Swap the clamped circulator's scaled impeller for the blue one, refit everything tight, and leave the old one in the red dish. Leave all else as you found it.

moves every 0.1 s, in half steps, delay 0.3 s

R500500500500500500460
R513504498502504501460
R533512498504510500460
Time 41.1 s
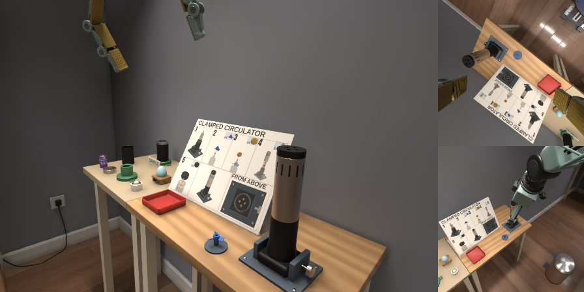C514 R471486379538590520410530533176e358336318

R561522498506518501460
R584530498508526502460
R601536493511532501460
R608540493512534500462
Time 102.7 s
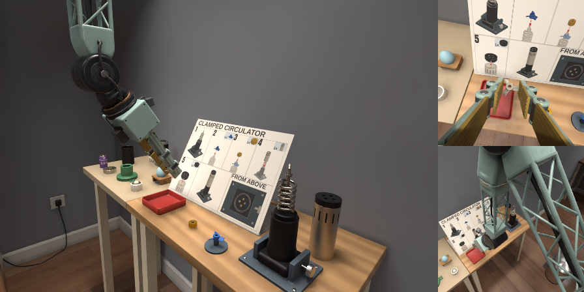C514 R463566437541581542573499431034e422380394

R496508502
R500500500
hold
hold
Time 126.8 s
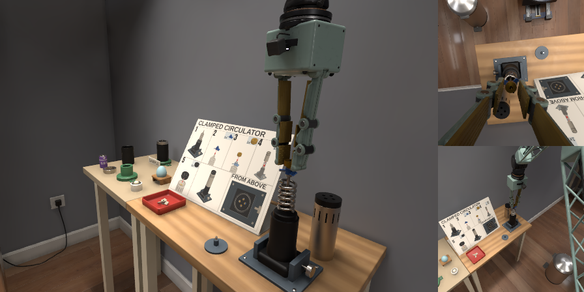C514 R539533373500600500449500586033e449377345

R500500500500416500500
R500500500500416500500
R500498500500416500500
R500498500500416500500
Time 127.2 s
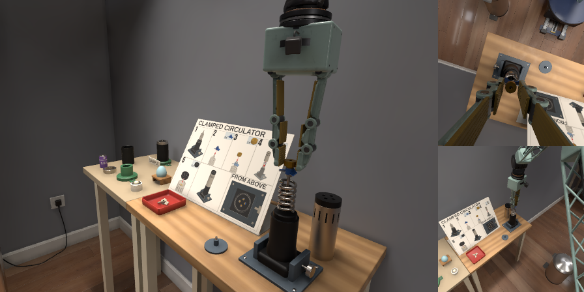C514 R539533373500600500414500552033e449377345

R500500500500416500500
R500500500500416500500
R500500500500416500500
R500500500500416500500
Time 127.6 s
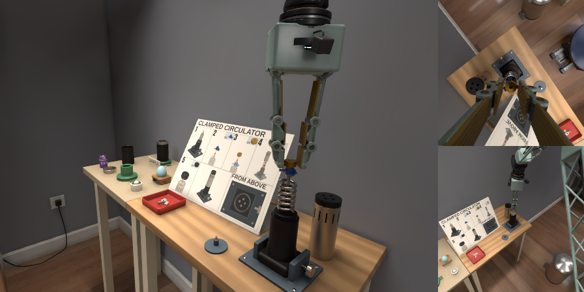C514 R539533373500600500400500492033e449377345

R500500500500416500500
R500500500500416500500
R500500500500416500500
R500500500500416500500
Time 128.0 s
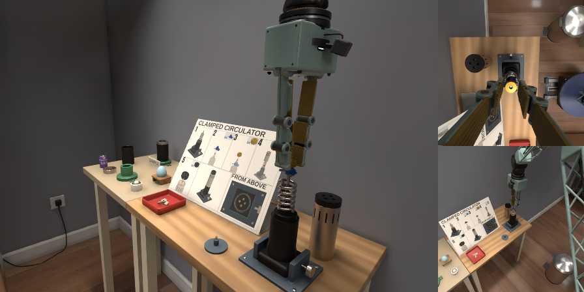C514 R539533373500600500423500436033e449377345

R500500500500416500500
R500498500500416500500
R501498498500416500500
R500500500500416500500
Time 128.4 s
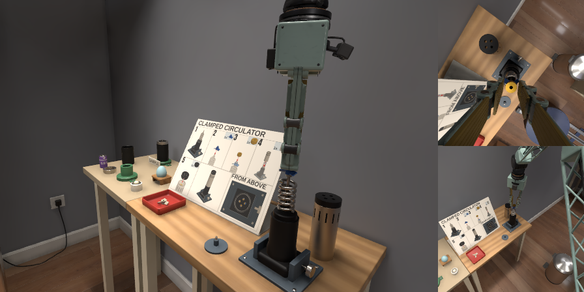C514 R539533373500600500475500403033e449377344

R500500500500416500500
R500500500500416500500
R500500500500416500500
R500500500500416500500
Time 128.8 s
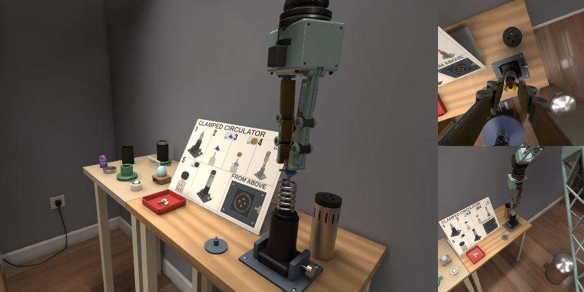C514 R539533373500600500536500407033e449377344

R502500501500418500500
R500498500500418500500
R500500500500416500500
R500500500500416500500
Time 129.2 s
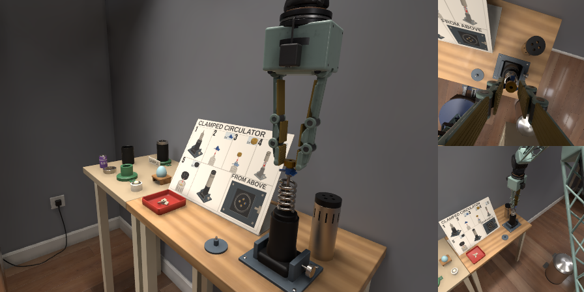C514 R539533373500600500583500445033e449377344

R500500500500416500500
R500500500500416500500
R500500500501416498500
R500500500501416498500
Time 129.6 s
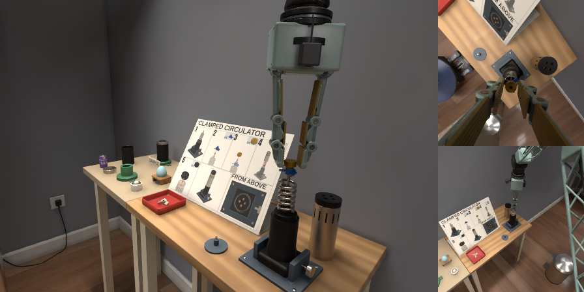C514 R539533373500600500600500495033e449377344

R500498500500416500500
R500498500500416500500
R500500500500416500500
R500500500500416500500
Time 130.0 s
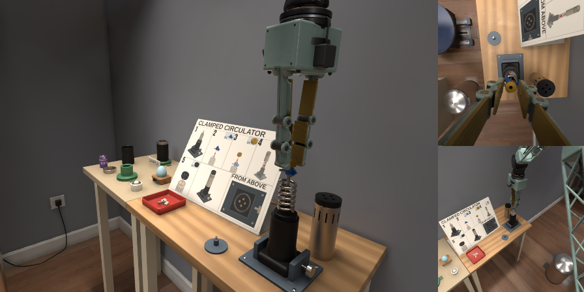C514 R539533373500600500579500561033e449377344

R500500500500416500500
R500500500500416500500
R500500500500432500500
R500500500500464500500
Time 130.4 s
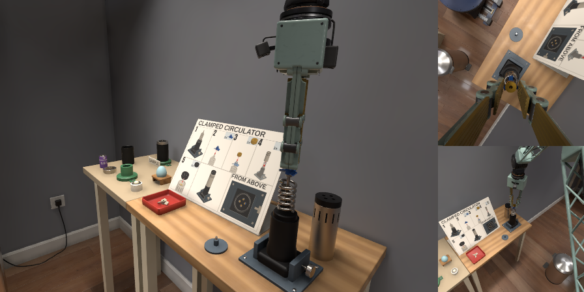C514 R539533373500600500529500596033e449377344

hold
hold
R500500500500502500467
hold
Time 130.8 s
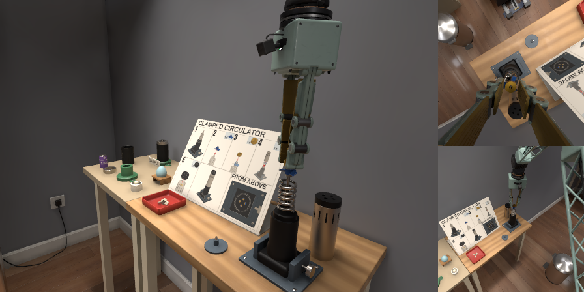C514 R539533373500600500490500599033e449377344

hold
hold
hold
hold
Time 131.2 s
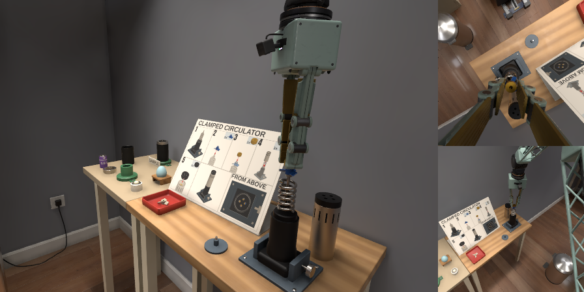C514 R539533373500600500491500600024e449377344

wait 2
R502500501500534500500
R502500501500570500500
R500500500500584500500
R500500500500584500500
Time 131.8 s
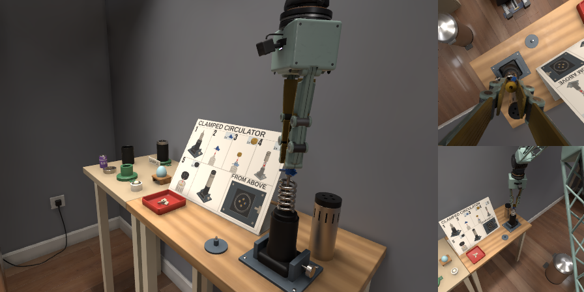C514 R539533373500600500493500600024e449377344

R500500500500584500500
R500500500500584500500
R500500500500584500500
R500500500500584500500
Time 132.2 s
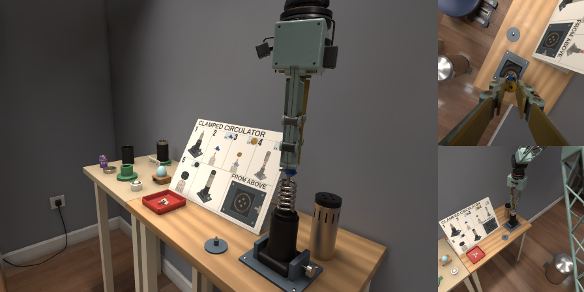C514 R539533373500600500551500586024e449377344

R500500500500584500500
R500500500500584500500
R500500500500584500500
R500500500500584500500
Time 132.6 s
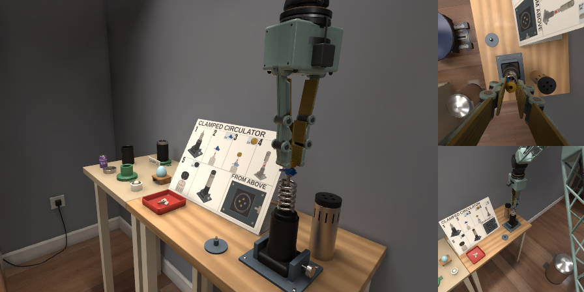C514 R539533373500600500591500541024e449377344

R500500500500584500500
R500500500500586500500
R500500500500584500500
R500500500500584500500
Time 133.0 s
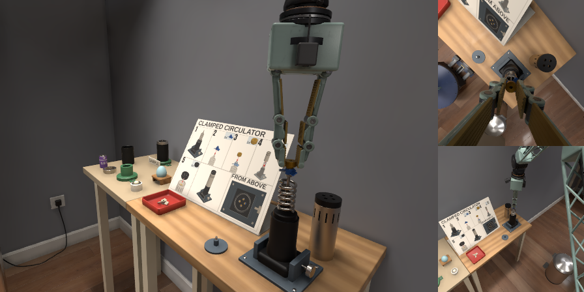C514 R539533373500600500599500488024e449377344

R500500500500584500500
R500500500500584500500
R500500500500584500500
R500500500500584500500
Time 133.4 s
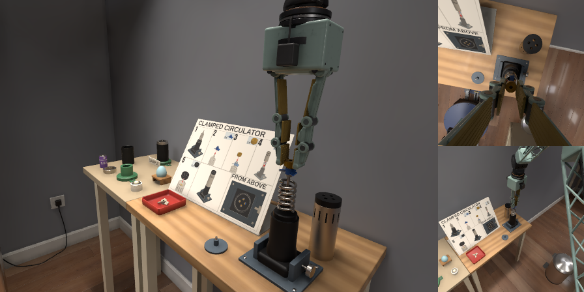C514 R539533373500600500568500427024e449377344

R500500500500584500500
R500500500500584500500
R500500500500584500500
R500500500500584500500
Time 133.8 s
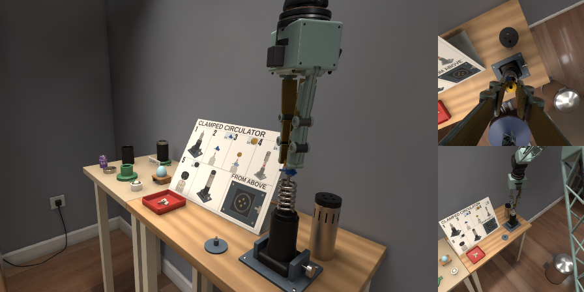C514 R539533373500600500513500401024e449377344

R500500500502584501500
R500500500502584501500
R500500500500584500500
R500500500500584500500
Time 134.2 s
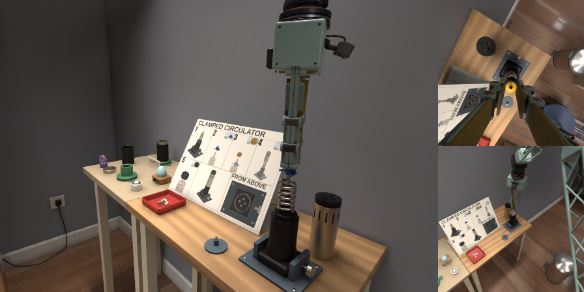C514 R539533373500600500453500412024e449377345

R500500500500584500500
R500500500502584501500
R500500500500584500500
R500500500500584500500
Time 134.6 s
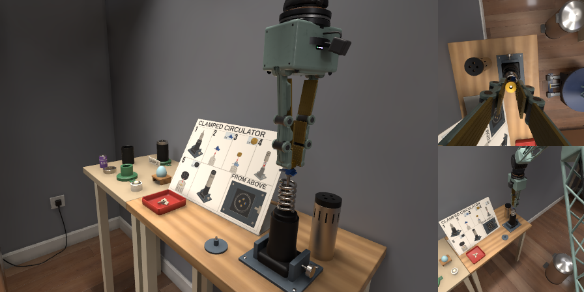C514 R539533373500600500410500456024e449377345

R500500500500584500500
R500500500500584500500
R502500501500584500500
R502500501500584500500
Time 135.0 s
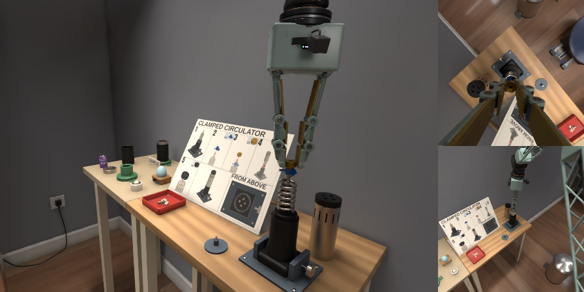C514 R539533373500600500401500516024e449377344

R502500501500584500500
R500500500501574498510
R500500500501542498500
R502500501500514500500
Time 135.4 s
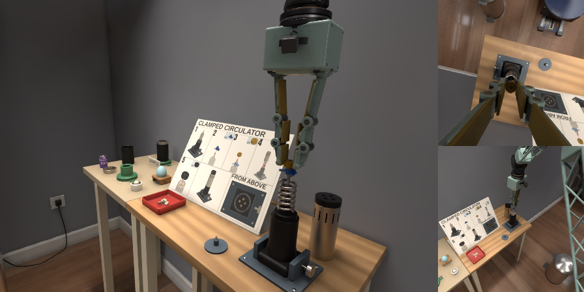C514 R539533373500600500429500570024e449377345

hold
R500500500500488500500
R498500499500458500500
R500500500500430500500
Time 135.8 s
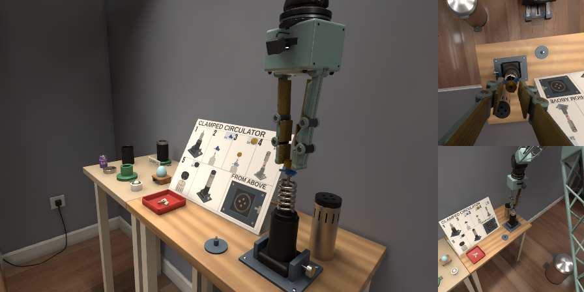C514 R539533373500600500450500587034e449377344

R500500500500416500500
R500500500500414500500
R500500500500416500500
R500500500500416500500
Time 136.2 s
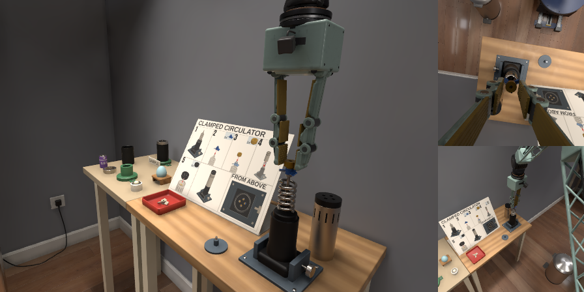C514 R539533373500600500423500564034e449377345

R500500500500416500500
R500500500500416500500
R500500500500416500500
R500500500500416500500
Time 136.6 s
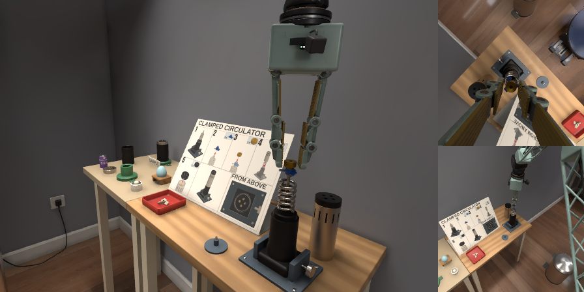C514 R539533373500600500400500507034e449377345

R500500500500416500500
R500500500500416500500
R500500500500416500500
R500500500500418500500
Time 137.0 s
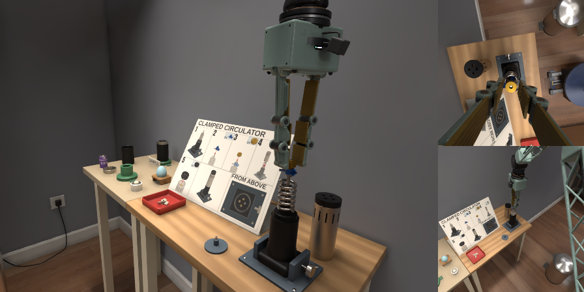C514 R539533373500600500415500448034e449377344

R500500500500416500500
R500500500500416500500
R500500500500416500500
R500500500500416500500
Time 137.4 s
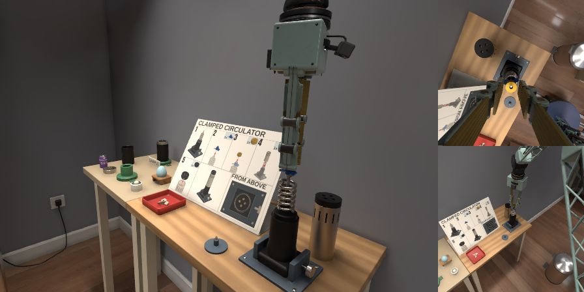C514 R539533373500600500460500408034e449377344

R500500500500416500500
R500500500500416500500
R500500500500416500500
R500500500498418499500
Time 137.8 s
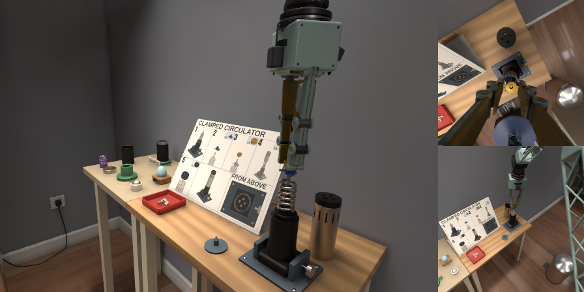C514 R539533373500600500521500402034e449377344

R501500498498418499500
R500500500500416500500
R500500500500416500500
R500500500500416500500
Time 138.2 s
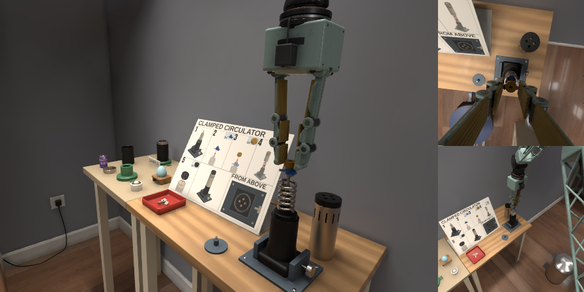C514 R539533373500600500574500432034e449377344

R500500500500416500500
R500500500500416500500
R500500500500416500500
R500500500500416500500
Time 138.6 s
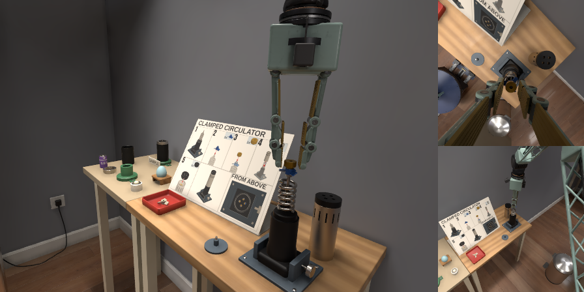C514 R539533373500600500599500488034e449377345

R500500500500416500500
R500500500500416500500
R500500500500416500500
R500500500500416500500
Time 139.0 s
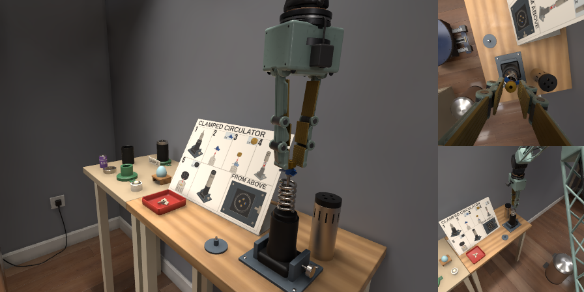C514 R539533373500600500588500548034e449377344

R500500500500418500500
R500500500500418500500
R500500500500416500500
R500500500500430500500
